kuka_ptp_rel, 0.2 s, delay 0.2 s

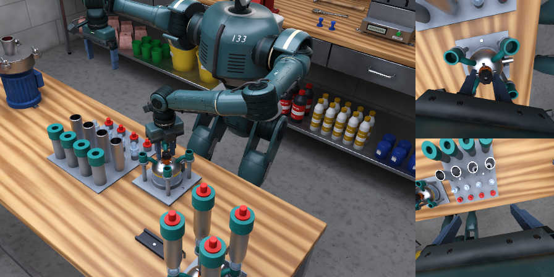R joints 108 77 -82 120 -73 110 -134, 340 -337 319, 0 0 -100, 0 -100 0, 110. L joints 94 12 -107 98 -88 74 150, 401 -10 119, 0 0 -100, -91 42 0, 37. Torso joints 383. Base. Camera 1140 658 949, -65 -45 -61, -59 81 4

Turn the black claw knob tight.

R: PTP_REL {A1 -0.02, A2 -0.02, A3 -0.02, A4 -0.05, A5 -0.02, A6 -0.01, A7 -0.03}
L: PTP_REL {A1 -0.02, A2 -0.02, A3 0.00, A4 -0.06, A5 0.02, A6 0.00, A7 -0.05}
L: GRIP(21.8)
